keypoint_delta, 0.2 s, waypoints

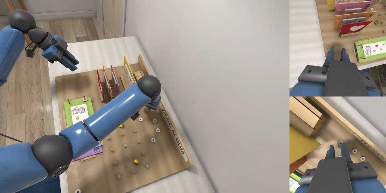R 98 636 389, 10 95 28, 93 1 -36, 24. L -223 568 521, 58 82 0, 0 0 -100, 24. Base. Camera 692, 12 82 56, 99 -14 0

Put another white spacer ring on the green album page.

R514504509501499501502499503 L500500500 B500500500
